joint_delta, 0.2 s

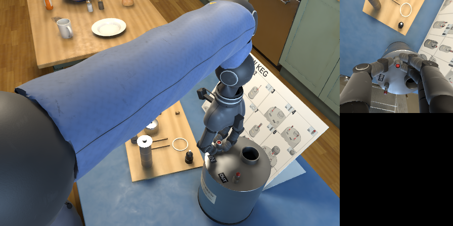R joints 108 34 -112 87 -78 15 114, 864 -249 240, 0 1 -100, 89 46 0, 12, tips 0 -18 175, 15 15 177, -15 19 178. Torso joints 785. Base. Camera 651 -658 845, 13 67 -73, 98 -19 0

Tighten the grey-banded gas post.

R499499500498499501502503t500498500i500503500m500503500 B500500500
